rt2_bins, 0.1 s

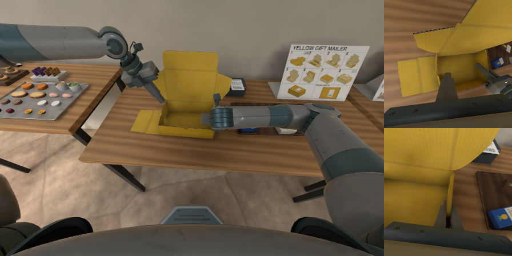R 580 -114 28, 62 -6 -78, -10 -99 0, 9. L 600 139 160, 14 -35 -93, -8 -94 34, 0. Base. Head 0 51. Camera 133 -3 540, 62 0 -78, 0 -100 0

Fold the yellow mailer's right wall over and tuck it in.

0 128 128 128 128 128 128 255 128 129 128 128 128 128 254 128 128 128 128 128
